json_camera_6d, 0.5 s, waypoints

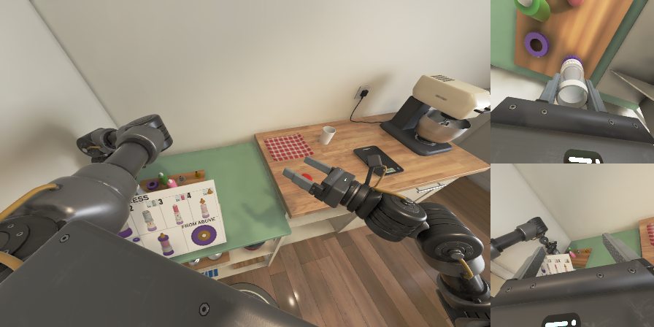R 145 7 435, -71 -47 52, 68 -26 69, 110. L -506 129 763, 0 67 74, 37 69 -62, 45. Camera 1614, 0 -67 -74
{"right": {"position": [0.145, 0.007, 0.435], "rotation": [0.188, -0.844, -0.503, 0.677, -0.259, 0.689], "gripper": 0.110}, "left": {"position": [-0.506, 0.129, 0.763], "rotation": [0.928, -0.280, 0.247, 0.373, 0.689, -0.621], "gripper": 0.045}}

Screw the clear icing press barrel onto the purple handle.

{"right": {"position": [0.144, 0.007, 0.435], "rotation": [0.188, -0.844, -0.503, 0.677, -0.260, 0.688], "gripper": 0.110}, "left": {"position": [-0.506, 0.132, 0.765], "rotation": [0.792, 0.450, -0.412, -0.610, 0.588, -0.531], "gripper": 0.034}}
